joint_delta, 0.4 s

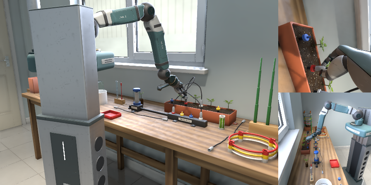R joints 36 68 98 -40 -44, 547 -375 120, 6 -56 -83, 99 -5 10, 5, tips 14 33 124, 16 61 125, 6 45 63. Torso joints 793. Base. Camera -791 -603 459, 90 37 -22, 37 -93 -2

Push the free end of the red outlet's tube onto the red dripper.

R499485513498476502t500498500i500500500m500499505 B500500500
